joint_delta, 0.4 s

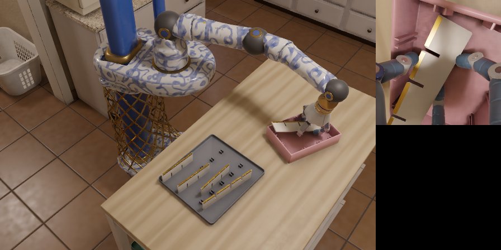R joints -7 86 -75 38 79 99 27, 648 -74 31, -20 18 -96, 53 -81 -26, 53, tips 0 -38 147, 29 18 146, -27 16 146. Torso joints 573. Base. Camera 641 -1093 1085, -29 61 -74, 91 40 -2

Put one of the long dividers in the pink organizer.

R478478500558498491452485t500510498i495492498m500497500 B500500500
